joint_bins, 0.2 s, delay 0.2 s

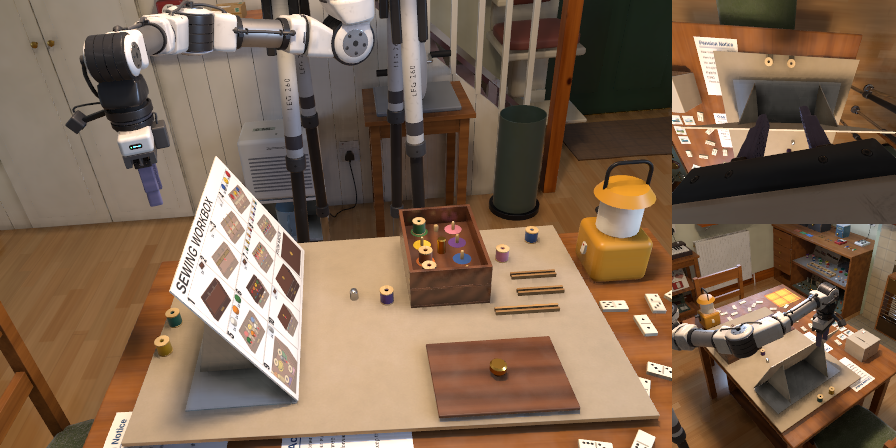R joints 70 104 -86 70 101 -98 -104, 750 -337 343, 0 0 -100, -96 -27 0, 44. Torso joints 690. Base. Camera 1553 2 789, -83 -5 -56, 1 100 -9

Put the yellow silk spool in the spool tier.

129 128 128 130 128 128 129 102 128 145 112 128
